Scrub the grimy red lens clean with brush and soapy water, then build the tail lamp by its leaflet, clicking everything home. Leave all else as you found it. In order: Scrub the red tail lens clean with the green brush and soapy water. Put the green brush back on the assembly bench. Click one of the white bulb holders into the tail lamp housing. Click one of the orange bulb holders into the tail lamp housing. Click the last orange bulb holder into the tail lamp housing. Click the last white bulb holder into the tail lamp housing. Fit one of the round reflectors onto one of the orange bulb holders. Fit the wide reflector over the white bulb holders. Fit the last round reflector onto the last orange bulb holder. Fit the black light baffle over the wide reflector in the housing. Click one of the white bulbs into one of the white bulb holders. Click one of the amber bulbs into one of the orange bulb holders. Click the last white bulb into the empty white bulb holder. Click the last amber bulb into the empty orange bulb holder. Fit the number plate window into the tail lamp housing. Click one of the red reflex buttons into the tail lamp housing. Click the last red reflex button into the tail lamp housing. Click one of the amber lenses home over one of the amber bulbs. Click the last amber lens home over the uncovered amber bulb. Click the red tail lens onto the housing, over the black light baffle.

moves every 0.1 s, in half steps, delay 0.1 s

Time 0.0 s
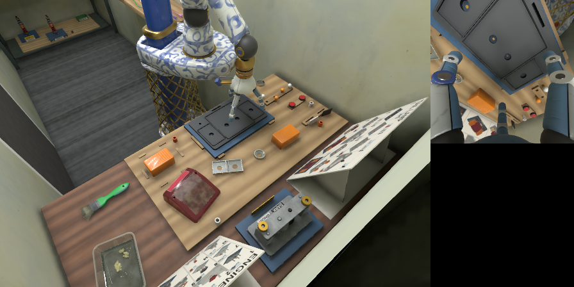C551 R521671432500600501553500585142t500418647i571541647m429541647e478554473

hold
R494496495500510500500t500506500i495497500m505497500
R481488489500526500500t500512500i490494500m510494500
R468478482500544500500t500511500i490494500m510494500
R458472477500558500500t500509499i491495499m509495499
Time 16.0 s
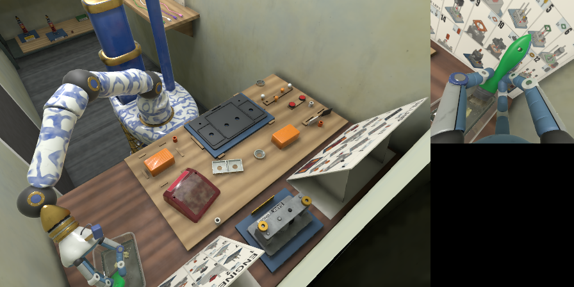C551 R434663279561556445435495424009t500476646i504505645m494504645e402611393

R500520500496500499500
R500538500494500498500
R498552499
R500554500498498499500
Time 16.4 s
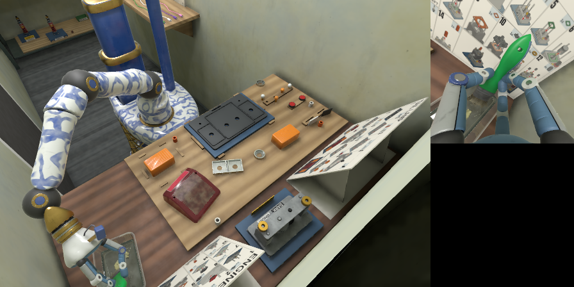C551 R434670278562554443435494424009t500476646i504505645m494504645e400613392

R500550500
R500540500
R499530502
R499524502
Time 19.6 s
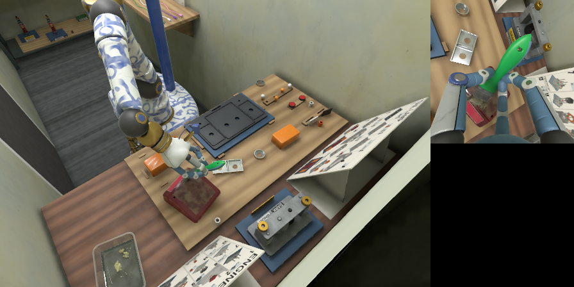C551 R489663356564576491490496401009t500476646i504505645m494504645e424581432

R515510523
hold
R500500500
hold
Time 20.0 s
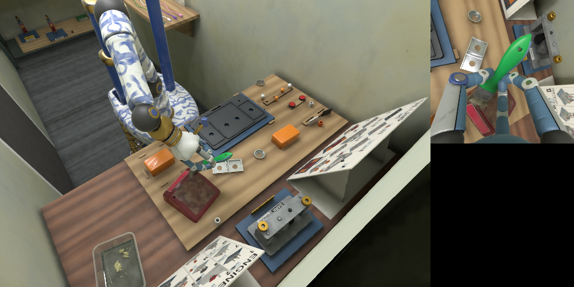C551 R492664360564577494494497400009t500476646i504505645m494504645e425581432

R498502499
R495510494502498501500
R493522490
R507542490
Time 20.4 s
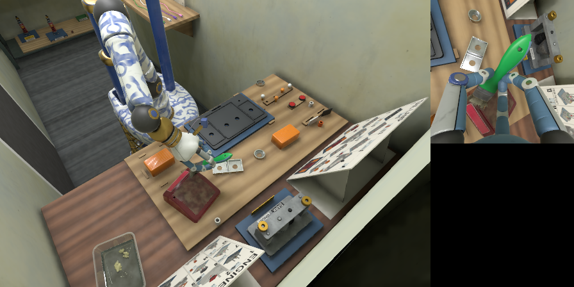C551 R491666359563577495495498400009t500476646i504505645m494504645e424581430

R524552495
R524536495500500497500
R516510492499498494500
R515496486507492490500
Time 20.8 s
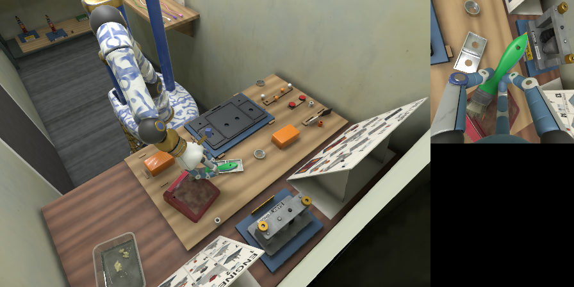C551 R495674358565576495496498400009t500476646i504505645m494504644e423584423

R518496481514488488500e478530442
R524498478516484482500e474538430
R528498478512484479500e478542432
R531500481506490477500e481538447
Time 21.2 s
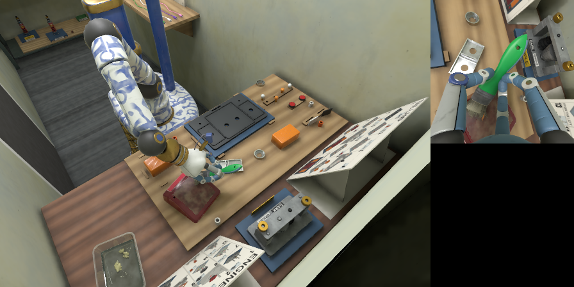C551 R500673354572568510506508401009t500476646i504505645m494504644e419591410

R529502484501496478500
R521504488498500479500
R512508487497502480500
R506508485497502483500
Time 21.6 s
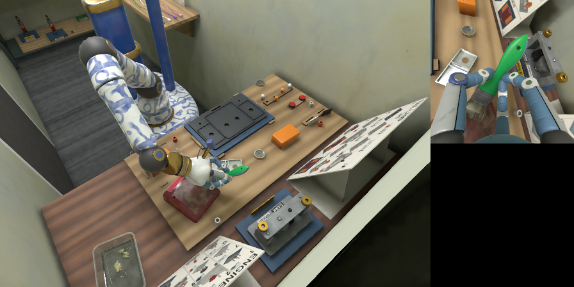C551 R505673352580559512509507401009t500476646i504505645m494504644e415597403

R504506481497500488500
R504494464
R498480452500500503500
R467460484503500517500
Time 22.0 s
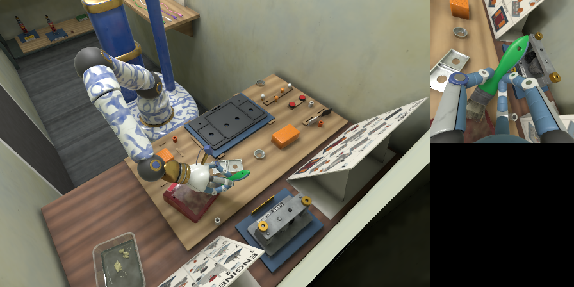C551 R506672344583554511509506401009t500475646i504505645m494504644e415601399

R436446530501502530500
R417462563491514540500
R424500568482524542500
R463536547484518528500
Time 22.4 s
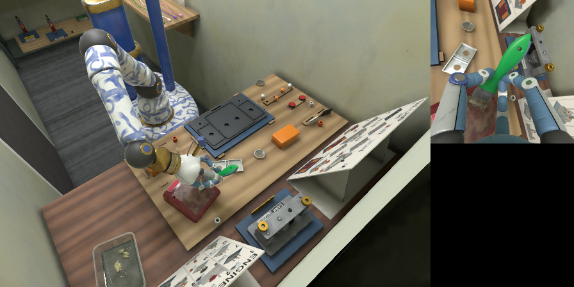C551 R490666353568573500499501400009t500475646i504505645m494504644e420585421

R506554519
R521538498
R516510492502500497500
R514496488507494490500
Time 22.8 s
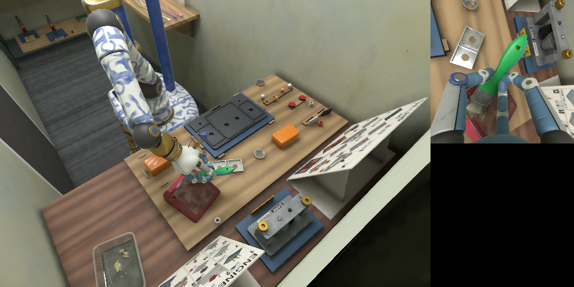C551 R492674355564577496496498400009t500476646i504505645m494504644e421585421

R518496481512486487500
R524498478515484483500
R528498478512486479500
R531500481506492477500
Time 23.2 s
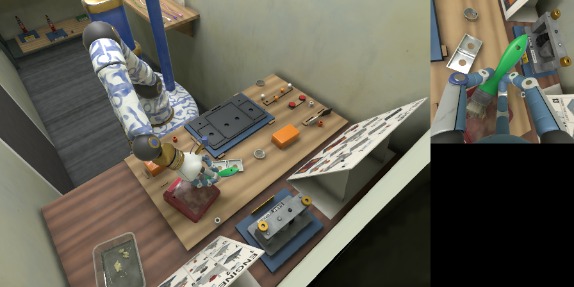C551 R496673351571570509505507400009t500475646i504505645m494504644e419592409

R531502485501496478500
R523504485498500479500
R516506485497500480500
R509508484497500483500
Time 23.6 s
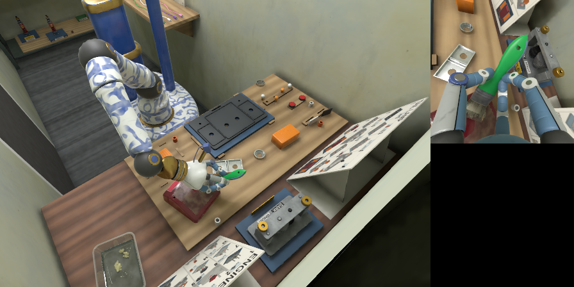C551 R503673348580558511509507401009t500476646i504505645m494504644e415598402

R506506482497500488500
R501494464
R499482447
R499484460500500500500
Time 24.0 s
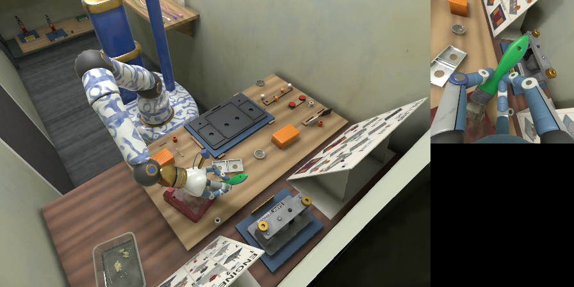C551 R504672340584553511510505401009t500475646i504505645m494504644e415603397

hold
hold
R500500500500502500500
hold
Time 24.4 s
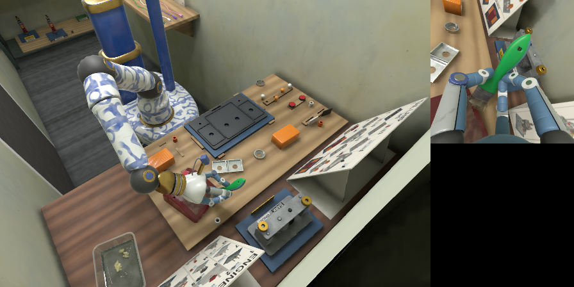C551 R504671338584553511510506401009t500475646i504505645m494504644e415603396

R494494505500500503500
R464472523501502513500
R431454544501504526500
R416468565493514537500
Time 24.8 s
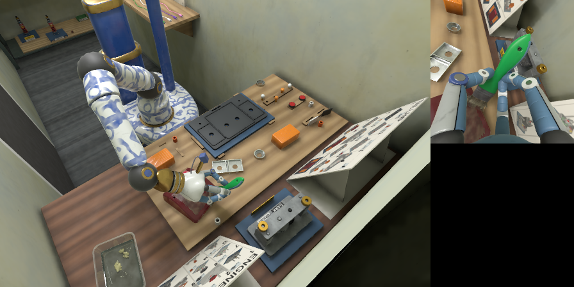C551 R499668341581558510507506400009t500475646i504505645m494504644e416596405

R424502568483522540500
R464536546486516529500
R505552516
R522540496499500502500e493512475
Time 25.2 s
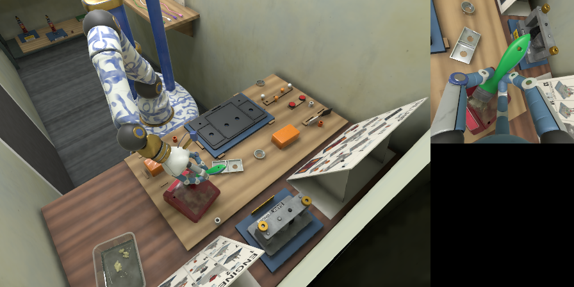C551 R488672351566575496496498400009t500475646i504505645m494504644e420586420

R517512493501498496500
R514496488507492490500
R518496481515486486500
R524496478515486483500
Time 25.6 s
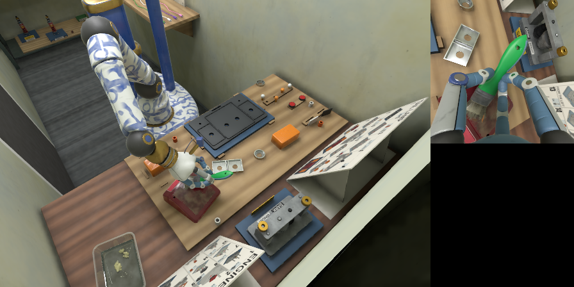C551 R491673350569572501499502400009t500475646i504505645m494504644e417590412

R530496479510488480500
R530498482504494478500
R529500484499498477500
R523504485498500479500
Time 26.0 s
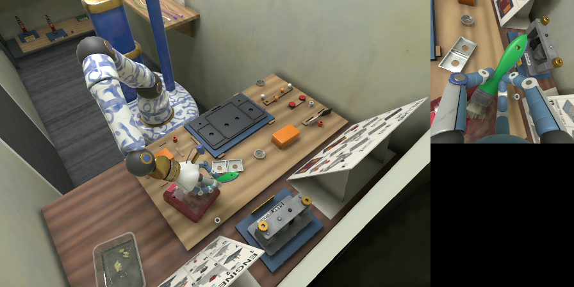C551 R498672346579560510507507401009t500476646i504505645m494504644e414597403

R517508483497500480500
R512512484497500483500
R508508481497500488500
R501492464
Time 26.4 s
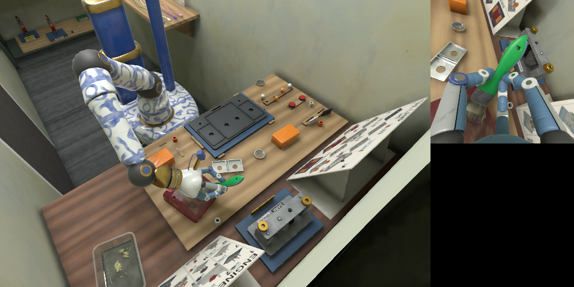C551 R501674342585551510508505400009t500475646i504505645m494504644e411603398

R489474450500500503500
R460458483503500517500
R432450530502504531500
R419468565493512540500
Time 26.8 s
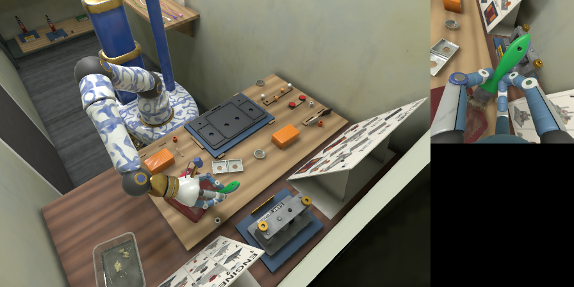C551 R493666339579560510507507400009t500475646i504505645m494504644e414598402

R425504569485520541500
R463538547487516528500
R506552519
R521538498
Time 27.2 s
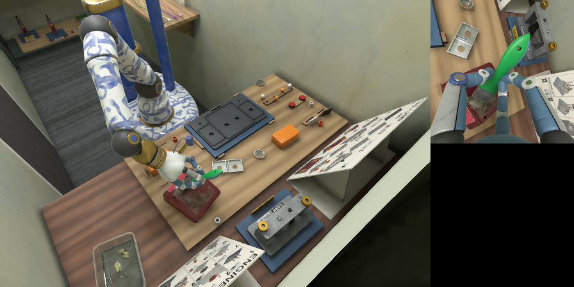C551 R485672348567574497496499400009t500475646i504505645m494504644e418587417

R517512493502498497500
R517498487509490491500
R520496480515484486500
R524496480515486483500
